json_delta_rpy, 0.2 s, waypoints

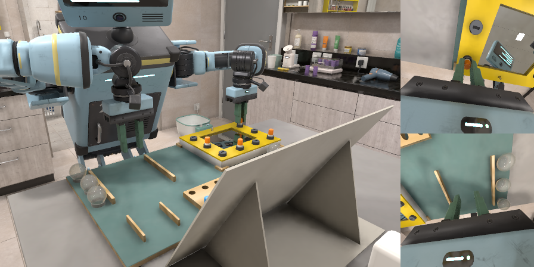R 445 -117 119, 0 0 -100, 5 -100 0, 32. L 341 338 72, 0 0 -100, 6 -100 0, 15. Base. Camera 1111 -360 420, -77 52 -37, 56 83 0

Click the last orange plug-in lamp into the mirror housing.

{"right": {"position": {"x": 0.5, "y": 0.3, "z": 0.0}}, "left": {"position": {"x": 0.0, "y": 0.0, "z": -1.0}, "grip": 0.29}}
